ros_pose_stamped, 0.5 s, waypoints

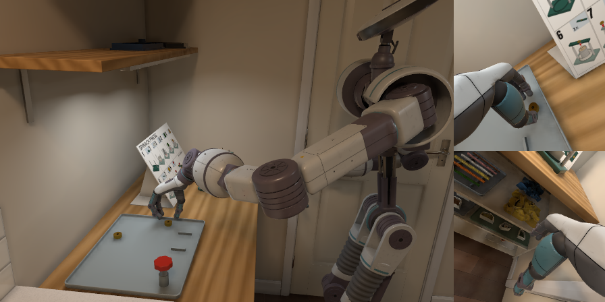R 232 -385 752, -9 -6 -99, 99 -14 -9, 119, tips 21 -14 152, 30 130 154, 6 130 155. L 754 87 913, 1 0 -100, -100 5 -1, 40, tips 21 -28 153, 30 -88 155, 6 -88 155. Base. Camera 455 1233 1555, 7 -95 -31, -100 -8 3
right_pose: {position: {x: 0.2316, y: -0.3853, z: 0.7520}, orientation: {x: -0.754, y: -0.654, z: 0.056, w: 0.008}}
right_gripper: {position: 0.1190}
right_thumb: {thumb_x: 0.0214, thumb_y: -0.0136, thumb_z: 0.1519}
right_index: {index_x: 0.0299, index_y: 0.1296, index_z: 0.1536}
right_middle: {middle_x: 0.0058, middle_y: 0.1303, middle_z: 0.1545}
left_pose: {position: {x: 0.7542, y: 0.0872, z: 0.9134}, orientation: {x: -0.690, y: 0.724, z: -0.002, w: 0.003}}
left_gripper: {position: 0.0401}
left_thumb: {thumb_x: 0.0214, thumb_y: -0.0277, thumb_z: 0.1529}
left_index: {index_x: 0.0296, index_y: -0.0879, index_z: 0.1548}
left_middle: {middle_x: 0.0057, middle_y: -0.0884, middle_z: 0.1545}
base: {forward: 0.0000, left: 0.0000, turn_left: 0.000}

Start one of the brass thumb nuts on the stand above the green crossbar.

right_pose: {position: {x: 0.2312, y: -0.3854, z: 0.7520}, orientation: {x: -0.754, y: -0.654, z: 0.056, w: 0.007}}
right_thumb: {thumb_x: 0.0212, thumb_y: -0.0135, thumb_z: 0.1519}
right_index: {index_x: 0.0300, index_y: 0.1295, index_z: 0.1536}
right_middle: {middle_x: 0.0057, middle_y: 0.1302, middle_z: 0.1545}
left_pose: {position: {x: 0.7543, y: 0.0877, z: 0.8851}, orientation: {x: -0.690, y: 0.724, z: -0.002, w: 0.003}}
left_gripper: {position: 0.0403}
left_thumb: {thumb_x: 0.0216, thumb_y: -0.0274, thumb_z: 0.1529}
left_index: {index_x: 0.0296, index_y: -0.0884, index_z: 0.1544}
left_middle: {middle_x: 0.0057, middle_y: -0.0887, middle_z: 0.1545}
base: {forward: 0.0000, left: 0.0001, turn_left: 0.000}
